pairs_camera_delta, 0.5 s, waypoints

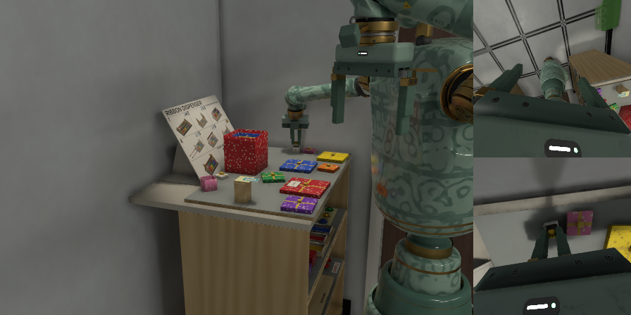R 260 -70 1810, 8 89 46, 96 6 -28, 17. L 211 -58 665, 2 96 27, -60 -21 77, 110. Base. Camera 502, -3 -96 -28

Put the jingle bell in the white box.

R: position x=+0 y=+8 z=+5 rotation rx=+0.4 ry=+0.1 rz=+0.4 grip=-17 | L: position x=+0 y=+0 z=+0 | base forward=+0 left=+0 turn_left=+0.0
